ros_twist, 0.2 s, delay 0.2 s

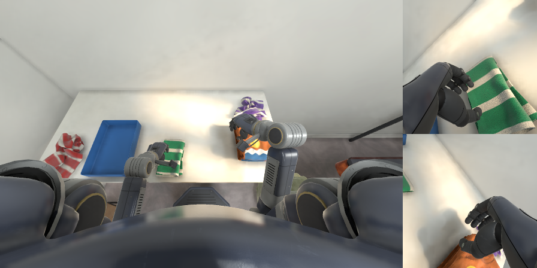R 368 -147 243, 8 4 -100, 90 42 9, 30, tips 15 24 124, 21 69 126, 4 69 126, -13 70 121, -27 72 109. L 314 182 99, -2 0 -100, -100 5 2, 42, tips 15 -18 124, 21 -75 125, 4 -75 125, -12 -76 121, -28 -77 109. Base. Head 0 62. Camera 96 0 746, 47 0 -88, 0 -100 0

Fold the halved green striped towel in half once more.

right_twist: {linear: {x: 0.000, y: 0.000, z: 0.000}, angular: {x: 0.00, y: 0.00, z: 0.00}}
right_gripper: {position: 0.030}
right_thumb: {thumb_x: 0.000, thumb_y: 0.000, thumb_z: 0.000}
right_index: {index_x: 0.000, index_y: 0.000, index_z: 0.000}
right_middle: {middle_x: 0.000, middle_y: 0.000, middle_z: 0.000}
right_ring: {ring_x: 0.000, ring_y: 0.000, ring_z: 0.000}
right_little: {little_x: 0.000, little_y: 0.000, little_z: 0.000}
left_twist: {linear: {x: -0.095, y: 0.000, z: -0.057}, angular: {x: -0.04, y: -0.21, z: 0.00}}
left_gripper: {position: 0.042}
left_thumb: {thumb_x: 0.000, thumb_y: 0.000, thumb_z: 0.000}
left_index: {index_x: 0.000, index_y: 0.000, index_z: 0.000}
left_middle: {middle_x: 0.000, middle_y: 0.000, middle_z: 0.000}
left_ring: {ring_x: 0.000, ring_y: 0.000, ring_z: 0.000}
left_little: {little_x: 0.000, little_y: 0.000, little_z: 0.000}
cmd_vel: {linear: {x: 0.000, y: 0.000}, angular: {z: 0.00}}
head: {pan: 0.00, tilt: 0.00}
